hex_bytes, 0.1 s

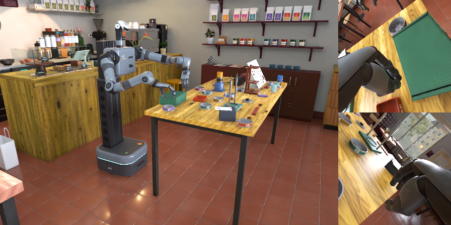R 4 480 1775, 36 92 -16, 93 -37 1, 33, tips 17 23 123, 26 71 124, 6 72 124, -15 72 121. L 134 481 2149, 12 98 17, 20 -19 96, 0, tips 16 -40 123, 24 -51 125, 6 -51 124, -13 -52 121. Base. Camera 615, 0 32 95, 100 0 0

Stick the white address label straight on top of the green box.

6BD7E681F7A7812929A62800800800800800800800800800800800800800800800800800800FFF800800800800800800800800800800800800800800800
